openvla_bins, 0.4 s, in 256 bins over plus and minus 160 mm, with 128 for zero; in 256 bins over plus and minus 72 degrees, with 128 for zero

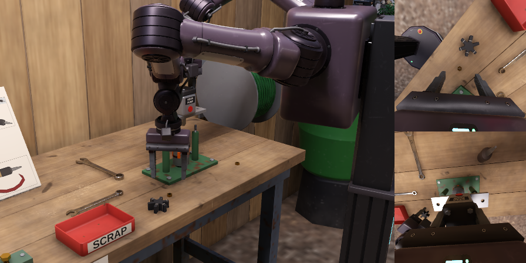R -41 -92 1335, -1 94 33, 68 -24 70, 56. L -77 113 1207, -2 94 33, -100 -4 7, 70. Base. Camera 578, 1 -94 -33

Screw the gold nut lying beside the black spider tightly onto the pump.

123 154 132 128 128 128 106 129 129 128 128 128 128 162 128 128 128
